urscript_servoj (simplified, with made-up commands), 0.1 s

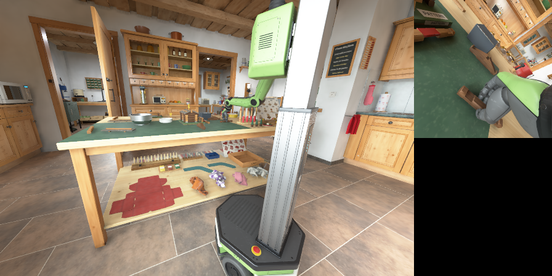R joints 23 25 67 -60 17, 579 -441 779, -10 -20 -97, 91 -42 0, 15, tips 15 31 124, 24 61 125, 7 62 125, -10 40 61. Torso joints 718. Base. Camera -226 750 988, 64 -72 -27, -74 -67 2
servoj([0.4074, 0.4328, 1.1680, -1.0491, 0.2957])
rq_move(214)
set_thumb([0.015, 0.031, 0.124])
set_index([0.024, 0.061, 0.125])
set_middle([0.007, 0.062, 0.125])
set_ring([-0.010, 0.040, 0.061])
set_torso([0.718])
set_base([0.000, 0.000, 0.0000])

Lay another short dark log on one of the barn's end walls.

servoj([0.4071, 0.4325, 1.1690, -1.0497, 0.2957])
rq_move(254)
set_thumb([0.016, 0.046, 0.119])
set_index([0.023, 0.054, 0.123])
set_middle([0.006, 0.055, 0.122])
set_ring([-0.010, 0.040, 0.058])
set_base([0.000, 0.000, -0.0006])
